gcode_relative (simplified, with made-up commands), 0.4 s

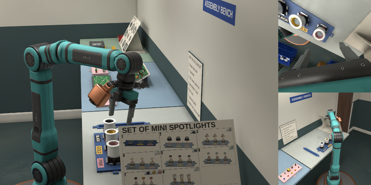R 367 -432 225, -17 4 -99, 60 -79 -13, 85. Base. Camera 118 -1952 858, 20 92 -33, 98 -21 -1

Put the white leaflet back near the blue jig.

G91 G1 X27.9 Y-36.2 Z23.8 A0.6 B6.3 C31.2 S85.4
